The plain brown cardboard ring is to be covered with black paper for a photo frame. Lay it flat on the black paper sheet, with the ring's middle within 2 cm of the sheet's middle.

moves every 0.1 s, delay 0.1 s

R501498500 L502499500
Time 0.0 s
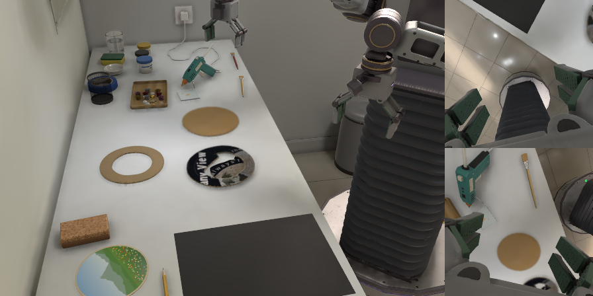C534 R501633620500600501584500446112e552551537 L584631472501600500416501554112e678592444

R499499496500499500500 L503499499
R496500488500497500500 L506498497e504495498
R490502476500494500500 L511498492e510490495
R483504465500490500500 L517498486e517490493
R479506457500487500500 L524499479e523496491
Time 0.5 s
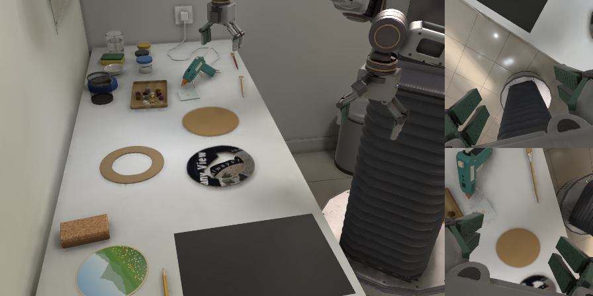C534 R496634611500600501588500453112e555552533 L588631468501600500416501554112e683589442

R477508452500486501500 L529499475e529501490
R477509451499486501500 L529498475e530501491
R477510451499485500488 L526498478
R476510452499485500500 L520497484
R476512452499485501481 L513498490
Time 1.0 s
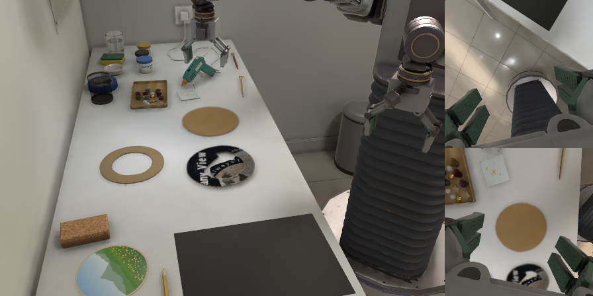C534 R485639588500600501597500476105e560555527 L600631457501600500416500554112e696589438

R477513452499486501500 L508499495
R476513452500486500491
R477514452500485500500e497512497
R477515453499485501491e495514498 L501499500
R477516454499485501500e493516499
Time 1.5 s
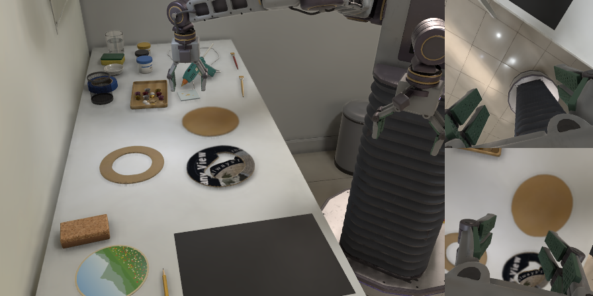C534 R470648560500600501600500505075e560563524 L602631455501600500416501554112e700589437

R478518454499485501491
R478521455499485501500
R478523456499486501495
R479526458499486501500
R480528460499485501500
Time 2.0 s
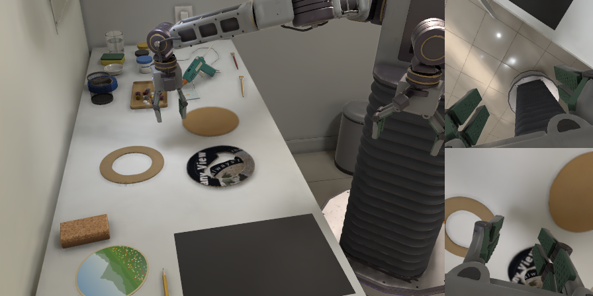C534 R457661536500600500595500531062e554575525 L602631455501600500416501554112e700589437

R482532464499487501500
R485534470500491501500
R490531480500495501500
R494523489499498501500
R497512496
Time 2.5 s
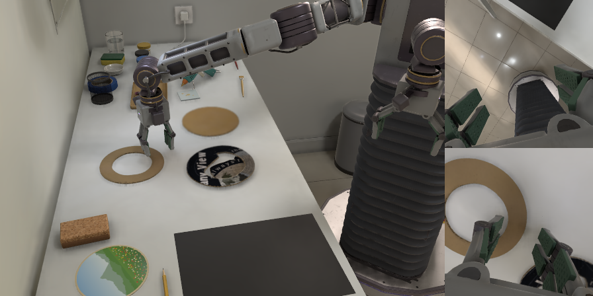C534 R450678522501600501589499545062e546589530 L602631455501600500416501554112e700589437

R500503500
hold
hold
hold
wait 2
R502496502 L502497501
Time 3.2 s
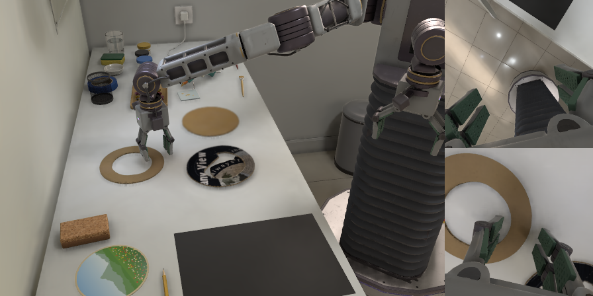C534 R449679521500600500589500545062e546590530 L602631455501600500416501554112e700589437

hold
hold
hold
R500501500
R499505500
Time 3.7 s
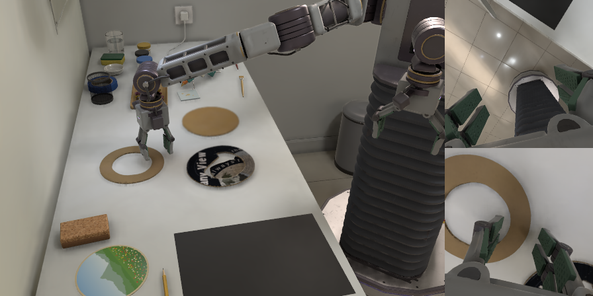C534 R449679522500600500589500545062e546590530 L602631455501600500416501554112e700589437

R499507500
R500507501
R501506500
R502504500
R502502500
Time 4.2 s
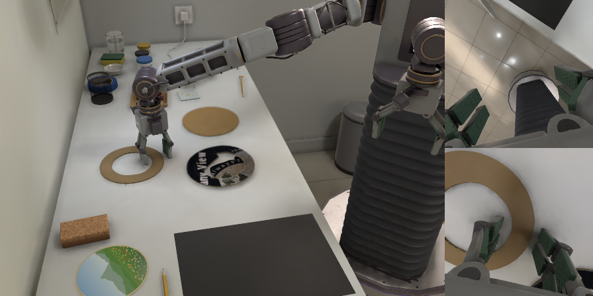C534 R448683522500600500589500545062e544593531 L603631455501600500416501554112e700589437

hold
hold
R502500500499500500490
R502498500499500500490
R502498500500500500490
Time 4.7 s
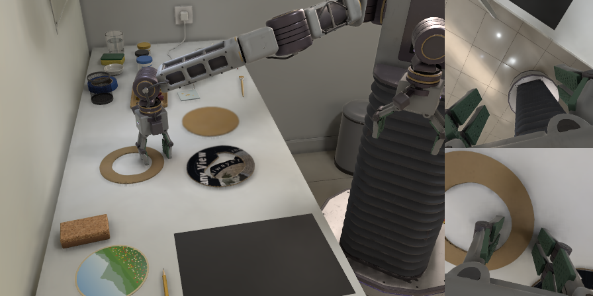C534 R448682522500600500589500545051e545593531 L603631455501600500416501554112e700589437

R501499500500500500486
R502499501
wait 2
R502499501
R502495501
R503489501
